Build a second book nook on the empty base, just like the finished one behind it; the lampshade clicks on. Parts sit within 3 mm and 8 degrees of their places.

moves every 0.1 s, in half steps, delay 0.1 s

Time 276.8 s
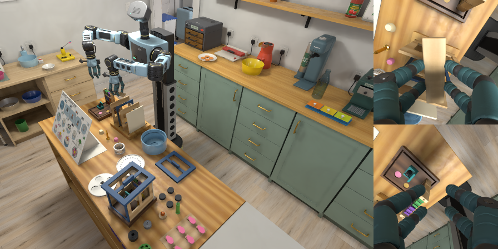C539 R340707653505600497497503600027t519478631i519522631m481521631r481479631e323655728 L391710599501600499540500592025t519519631i519478632m481478631r481519632e462653566

R463484535502478503500 L410540624501542502500
R464484532502478503500 L413542621501538502500
R465484531502478503500 L415544618502534503500
R467486530502476503500 L421544609501532504500
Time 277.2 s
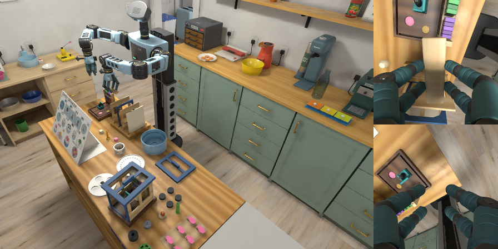C539 R334705658504600498484503599027t519478631i519522631m481521631r481479631e324656735 L376717620501600499560500580025t519519631i519478632m481478631r481519632e438655572

R466486532501472504500 L437538589501526504500e414514565
R464484536501468504500e509498530 L454530567499520503500e438512554
R461484539502464503500 L474518540
R459486540502464503500 L491508518501506502500
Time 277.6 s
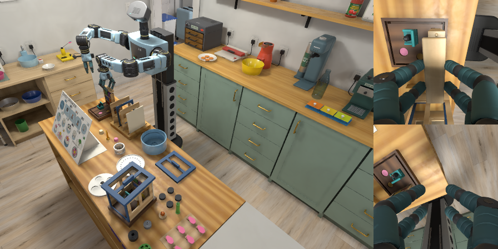C539 R327703664502600498468502595027t519478631i519522631m481521631r481479631e325656740 L365723634501600499571500570025t519519631i519478632m481478631r481519632e423658583

R460488537502464503500
R464490532502466503500
R477492523502476503500 L502498499
R489496512
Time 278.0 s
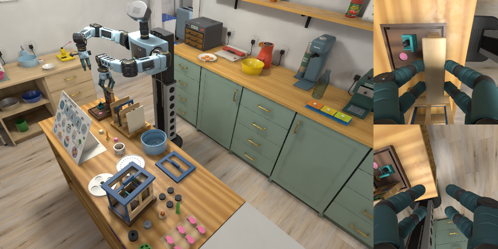C539 R320701670501600500449501586027t519478631i519522631m481521631r481479631e327657745 L364724635500600500572500569025t519519631i519478632m481478631r481519632e421659585

hold
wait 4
R504498499 L503500498
R506498498 L505500497
hold
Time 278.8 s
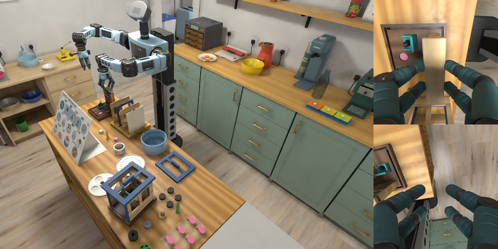C539 R319701671500600500447500585027t519478631i519522631m481521631r481479631e327657746 L364724635500600500572500569025t519519631i519478632m481478631r481519632e421659585

hold
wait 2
L503500501
L503502501501500502500
L504506502
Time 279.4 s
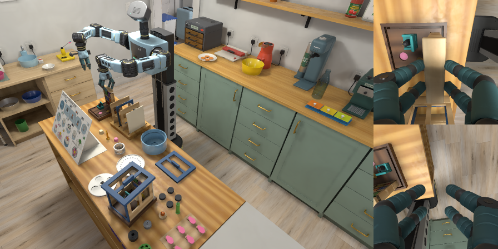C539 R319701671500600500447500585027t519478631i519522631m481521631r481479631e327657746 L364724635500600500572500569025t519519631i519478632m481478631r481519632e421659585

L504508499
L504508499
L503506501
L503506501
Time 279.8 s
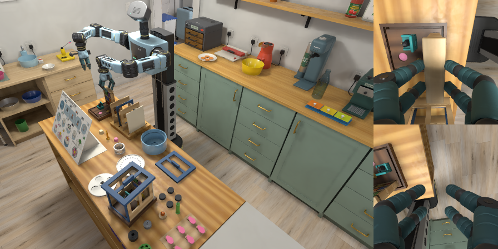C539 R319701671500600500447500585027t519478631i519522631m481521631r481479631e327657746 L364725635500600500572500569025t519519631i519478632m481478631r481519632e421660584

L503506501
L503508501
L503508501
hold
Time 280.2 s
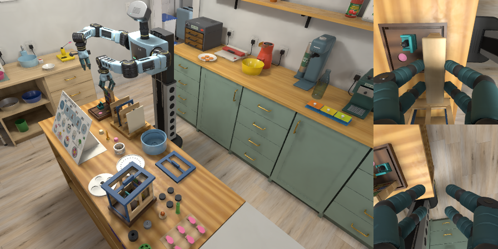C539 R319701671500600500447500585027t519478631i519522631m481521631r481479631e327657746 L364726635499600500572500569025t519519631i519478632m481478631r481519632e421660584

hold
Lt500499500i500502499m500502500r500499499
Lt500499500i500501500m500501500
Lt500501500i500499500m500499500r500501500
Lt500503500i500497500m500497500r500503500
L503500501t500505500i500495500m500495500r500505500
L503498501t500513499i500489499m500488499r500514499
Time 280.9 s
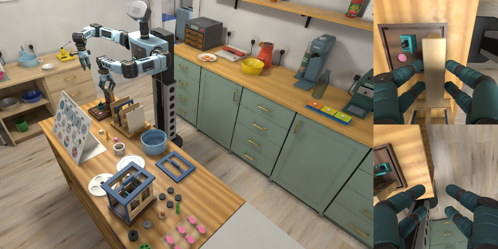C539 R319701671500600500447500585027t519478631i519522631m481521631r481479631e327657746 L364727635499600500572500569030t519521632i519475632m481476632r481522632e421661585

R504498499 L503490501t500510499i500493499m500492499r500511499
L504480499m500496499r500507499
L504464499t500502500
L503454501
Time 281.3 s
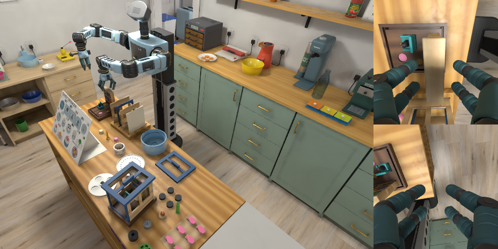C539 R319701671500600500447500585027t519478631i519522631m481521631r481479631e327657746 L364725635499600500572500569048t519532631i519467631m481468631r481533631e421660584

L503460501
Li500501500
hold
Lr500499500
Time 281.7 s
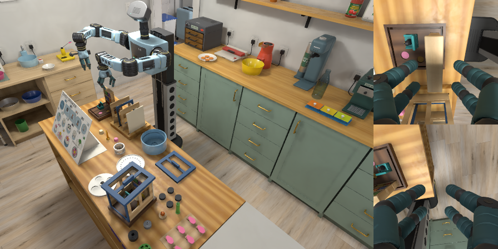C539 R319701671500600500447500585027t519478631i519522631m481521631r481479631e327657746 L364719635499600500572500569048t519532631i519467631m481468631r481533631e422657584

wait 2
L503494483500482500500t500498500i500504500m500504500r500496500
L503486464500464500500t500494500i500509499m500509499r500491499
L505476439500438500500t500498500i500504500m500503500r500496500
L507470421500420500500t500501500i500498500m500498500r500502500
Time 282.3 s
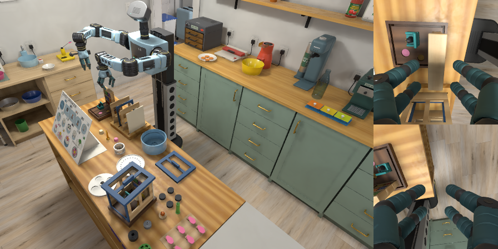C539 R319701671500600500447500585027t519478631i519522631m481521631r481479631e327657746 L364719633500600500567500575043t519530631i519471631m481471631r481529631e423657583

L507468406500408500500
L508468401500402500500
L507472396500398500500
L509474392500398500500
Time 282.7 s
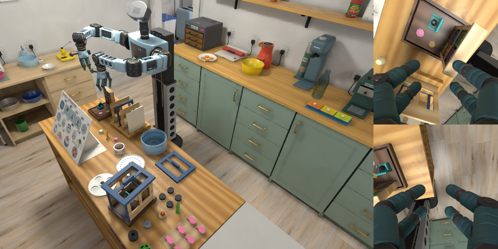C539 R319701671500600500447500585027t519478631i519522631m481521631r481479631e327657746 L365714619499600500524500597045t519531631i519470631m481470631r481530631e430655578

L511482388500398500500e544488475
L515490386500398500500e545490477
L515498383499398498500
L518504384499398498500
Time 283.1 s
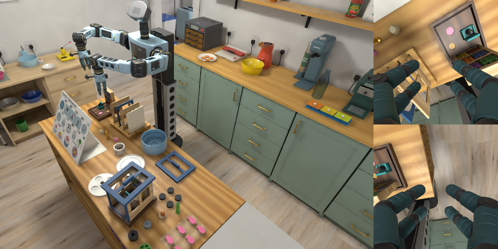C539 R319701671500600500447500585027t519478631i519522631m481521631r481479631e327657746 L366711601500600501465499594045t519531631i519469631m481469631r481531631e438653573

L523512383499398498500
L526520386500398500500
L532528387498400501500
L536538389497400499500
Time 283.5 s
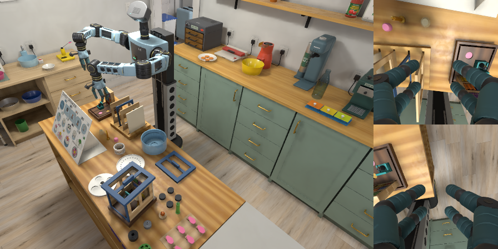C539 R319701671500600500447500585027t519478631i519522631m481521631r481479631e327657746 L369712581500600501419499559045t519531631i519469631m481469631r481531631e445654570

L539546394499400498500
L543554399499398498500
L544564405500398500500
L546574411497398499500e526524492
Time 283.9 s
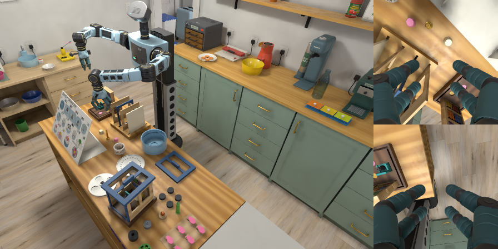C539 R320700671500600500447500585027t519478631i519522631m481521631r481479631e327657746 L375719563500600501400500504045t519531631i519469631m481469631r481531631e451657567

L546586421497398499500
L546598433497398499500
L544610451498402501500
L539616469498406501500
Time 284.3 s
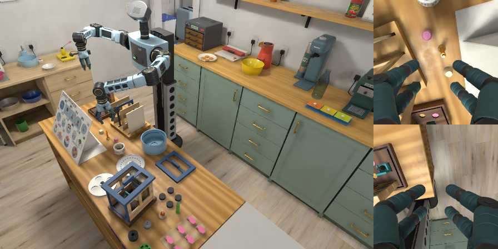C539 R320700671500600500447500585027t519478631i519522631m481521631r481479631e327657746 L382733549500600501415501448045t519531631i519469631m481469631r481531631e455662566

L532604486500422500500
L525584495500440500500
L516550502500464500500
L508524502
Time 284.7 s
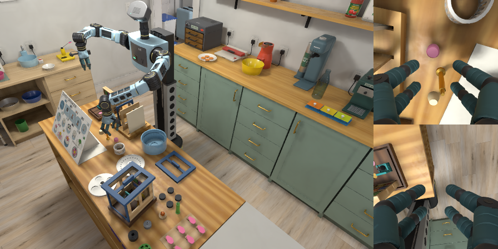C539 R320700670500600500447500585027t519478631i519522631m481521631r481479631e327657746 L387751545500600501448501414045t519531631i519469631m481469631r481531631e456669566

hold
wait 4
L502498503
L501498504
hold
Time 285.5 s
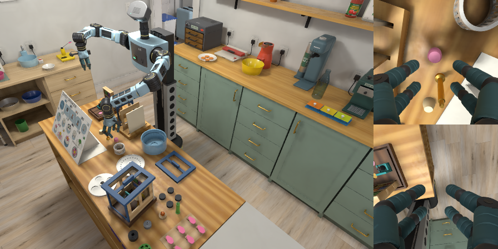C539 R320700670500600500447500585027t519478631i519522631m481521631r481479631e327656746 L388754545500600501455501411045t519531631i519469631m481469631r481531631e457671566

hold
hold
hold
L501518502
L499538503498500501500
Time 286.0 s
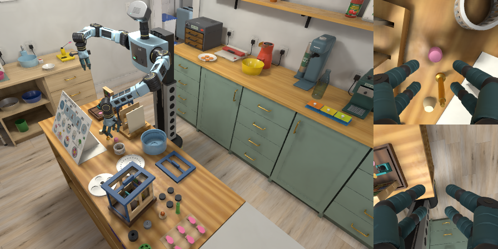C539 R320700670500600500447500585027t519478631i519522631m481521631r481479631e327656746 L388754545500600501455501411045t519531631i519469631m481469631r481531631e456671566

L499554503
L498556504
L501548504
L502536503
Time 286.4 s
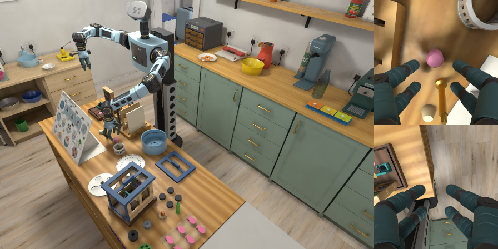C539 R320700670500600500447500585027t519478631i519522631m481521631r481479631e327657746 L388761546500600500455500411045t519531631i519469631m481469631r481531631e454674567

L501520502
hold
hold
hold
